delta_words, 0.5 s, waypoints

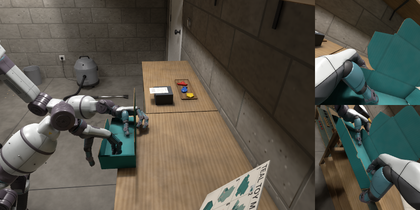R -219 661 674, 14 96 -26, 82 4 57, 80, tips 21 8 153, 30 108 155, 6 110 154. L -86 671 897, 44 37 -81, -89 31 -34, 55, tips 23 9 153, 29 -54 143, 6 -80 154. Base. Camera 1568, 1 51 86, 100 -1 0

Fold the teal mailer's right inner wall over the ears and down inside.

R right 16 down 1 near 19 tipaway 3 ccw 22 tipleft 3 close 1i500500500m500498500 L left 2 down 16 near 2 tipaway 2 cw 1 tipright 2 open 16t469517488i500502499m500500500 B500500500
